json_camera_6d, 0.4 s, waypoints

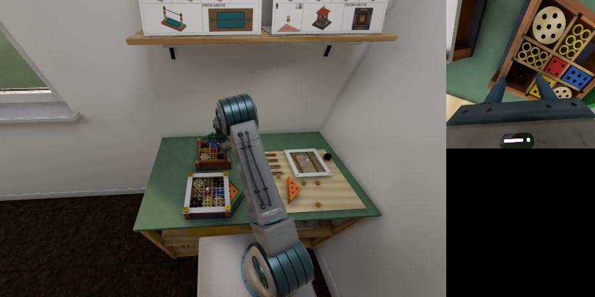R -7 34 926, 1 70 71, -57 -58 58, 59. Base. Camera 772, 0 -70 -72
{"arm": {"position": [-0.007, 0.034, 0.926], "rotation": [-0.822, 0.412, -0.394, -0.570, -0.581, 0.580], "gripper": 0.059}, "base": [0.000, 0.000, 0.000]}

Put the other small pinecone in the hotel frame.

{"arm": {"position": [0.004, 0.022, 0.913], "rotation": [-0.822, 0.412, -0.394, -0.570, -0.582, 0.580], "gripper": 0.059}, "base": [0.000, 0.000, 0.000]}
